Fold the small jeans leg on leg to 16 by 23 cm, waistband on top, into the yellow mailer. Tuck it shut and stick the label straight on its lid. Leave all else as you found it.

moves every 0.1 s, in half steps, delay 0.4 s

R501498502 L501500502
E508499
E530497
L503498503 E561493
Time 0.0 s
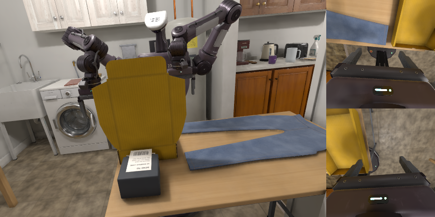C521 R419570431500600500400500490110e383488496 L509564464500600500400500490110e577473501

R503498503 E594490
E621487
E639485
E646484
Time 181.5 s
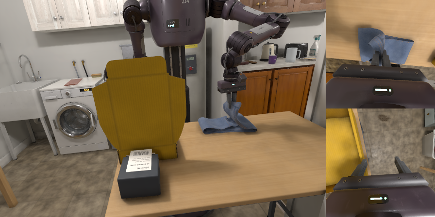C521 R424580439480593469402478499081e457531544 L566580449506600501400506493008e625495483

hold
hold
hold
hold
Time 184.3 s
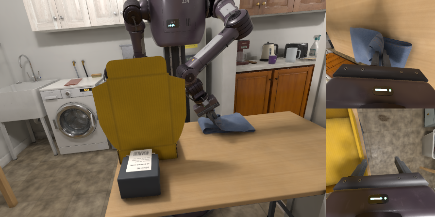C521 R425580438480593469402478499081e457531544 L550598451550587505413550502008e571491453

L500498502498500508500
L500500504498500516514
L500500504498498518500
L500500504498498518511
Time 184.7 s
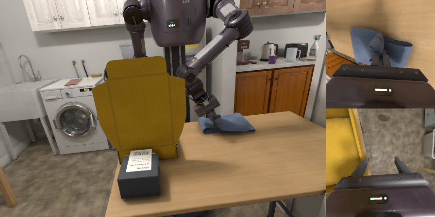C521 R425580438480593469402478499081e457531544 L551598451549587505413549502008e571492453

L498498504498498520500
L498498504498498520511
L500500502498500520500
L500500502498500518500
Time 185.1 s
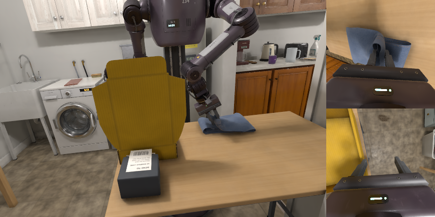C521 R425580438480593469402478499081e457531544 L550598451541591504409541501022e578490453

L500500502498500516500
L498500502498500514500e540502515
L496498502500500510500
L492500504e512512508
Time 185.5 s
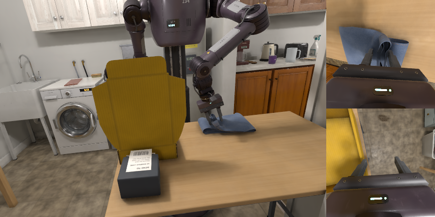C521 R425580438480593469402478499081e457531544 L550598451528596503404528500044e589488454

L482500504500500502500
L478500504500500502500
L472500502
L472502504500500502500
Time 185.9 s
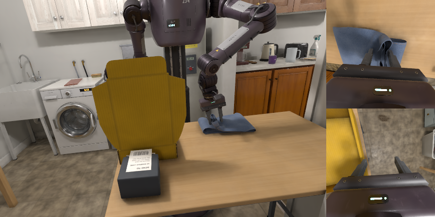C521 R425580438480593469402478499081e457531544 L549598451518598502402518500044e597487457

L472500504498500504500
L472500504
L474500504
L476500504
